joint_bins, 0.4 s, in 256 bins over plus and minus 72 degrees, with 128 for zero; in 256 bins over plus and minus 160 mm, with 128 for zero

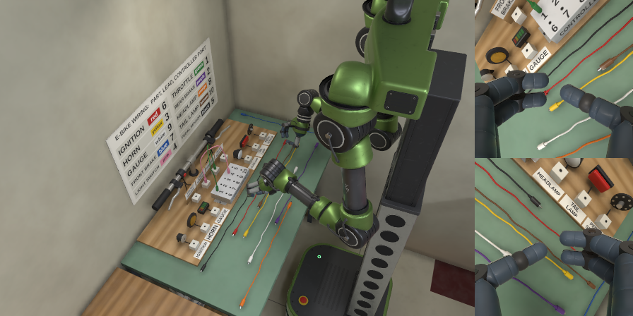R joints 17 -20 117 28 -105 21, 399 -236 151, 54 6 -84, 64 -67 37, 13, tips 0 -16 130, 12 14 131, -12 14 131. L joints -21 -21 116 18 -82 51, 409 98 144, 63 3 -77, -59 -62 -51, 12, tips 0 15 130, 12 -14 131, -12 -15 130. Torso joints 793. Base. Camera -37 996 1390, 34 -61 -72, -90 -43 -7

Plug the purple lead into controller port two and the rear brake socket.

146 131 120 99 121 90 26 128 128 128 128 128 128 128 128 128 117 131 120 119 111 124 25 128 128 128 128 128 128 128 128 128 128 128 128 128
